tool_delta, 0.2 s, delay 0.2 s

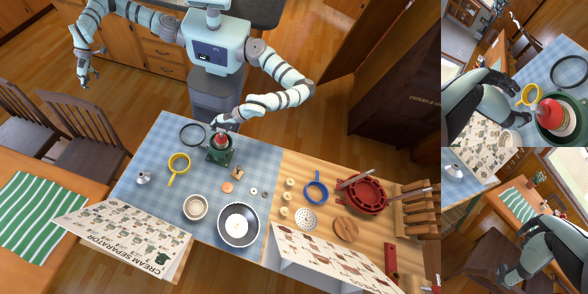R -574 692 693, 0 100 0, -33 0 -94, 38, tips 13 5 96, 12 74 97, 5 37 62. L 26 706 460, -11 99 -8, 99 11 -7, 39, tips 12 -14 104, 21 -65 105, 6 -65 105. Base. Camera 970, 3 88 47, 100 -3 0

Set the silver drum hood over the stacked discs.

R500500500500500500499t501501499i500500499m500500500 L489494477518501472501t500500500i500500500m500500500 B500500500
